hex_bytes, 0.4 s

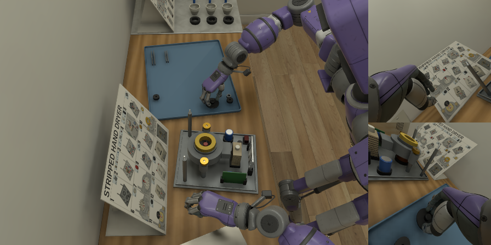R 106 998 928, 0 100 0, -86 0 -51, 30, tips 15 24 124, 24 69 125, 6 70 125, -10 40 66. L 20 855 386, -54 82 19, 77 58 -27, 12, tips 15 -33 124, 23 -60 125, 6 -60 125, -10 -40 66. Base. Camera 1027, -1 78 63, 100 1 0

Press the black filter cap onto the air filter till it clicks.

800800800800800800D4880688C7F27FC7B27FD8017A67FE8008007F4800800800800800800E0E800800800800800800800800800800800800800800800
